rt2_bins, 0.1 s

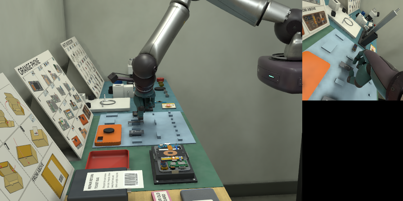R 569 -49 25, 0 0 -100, 1 -100 0, 12, tips 17 28 107, 18 66 108, 6 43 74, -10 40 66, -21 39 60. Base. Camera 589 1148 406, -5 -97 -25, -100 6 -2

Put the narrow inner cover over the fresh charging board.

0 128 128 126 128 128 129 223 128 128 128 128 128 128 128 128 128 128 128 128 128 128 128 128 128 128
